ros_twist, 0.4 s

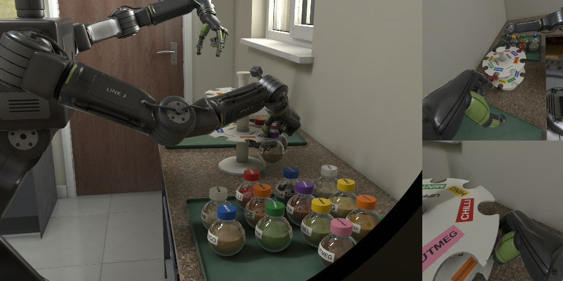R 654 60 136, -18 53 -83, 95 33 0, 22, tips 15 21 124, 15 70 125, 7 45 63, -10 43 55, -22 42 51. L 513 379 340, -26 -22 -94, -64 77 0, 48, tips 15 -4 124, 15 -89 126, 7 -43 74, -10 -40 66, -22 -39 59. Base. Camera 264 -1141 489, 16 94 -29, 99 -17 0

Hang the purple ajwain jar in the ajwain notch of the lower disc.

right_twist: {linear: {x: 0.000, y: -0.001, z: 0.001}, angular: {x: 0.00, y: 0.00, z: 0.00}}
right_gripper: {position: 0.036}
right_thumb: {thumb_x: -0.001, thumb_y: -0.055, thumb_z: 0.005}
right_index: {index_x: -0.003, index_y: 0.057, index_z: 0.006}
right_middle: {middle_x: 0.000, middle_y: -0.003, middle_z: 0.008}
right_ring: {ring_x: 0.001, ring_y: -0.003, ring_z: 0.006}
right_little: {little_x: 0.000, little_y: 0.000, little_z: 0.000}
left_twist: {linear: {x: 0.000, y: 0.000, z: 0.000}, angular: {x: 0.00, y: 0.00, z: 0.00}}
left_gripper: {position: 0.047}
left_thumb: {thumb_x: 0.000, thumb_y: 0.000, thumb_z: 0.000}
left_index: {index_x: 0.000, index_y: 0.000, index_z: 0.000}
left_middle: {middle_x: 0.000, middle_y: 0.000, middle_z: 0.000}
left_ring: {ring_x: 0.000, ring_y: 0.000, ring_z: 0.000}
left_little: {little_x: 0.000, little_y: 0.000, little_z: 0.000}
cmd_vel: {linear: {x: 0.000, y: 0.000}, angular: {z: 0.000}}
